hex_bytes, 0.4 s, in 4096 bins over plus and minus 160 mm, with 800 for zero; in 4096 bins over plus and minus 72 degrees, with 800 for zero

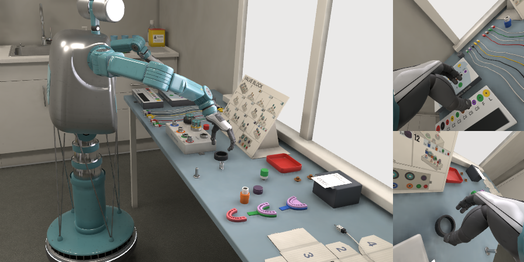R 129 653 1546, 0 100 0, 79 0 -61, 70, tips 15 5 124, 23 89 125, 6 89 125. L -209 550 2252, 0 100 0, -93 0 -37, 54, tips 15 -12 124, 24 -81 125, 6 -81 125. Base. Camera 716, 1 36 93, 100 -3 0

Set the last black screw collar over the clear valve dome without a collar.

8067F29AD800800800401800800800800800800800800800800800800800800800704800800800800800800800800800800800800
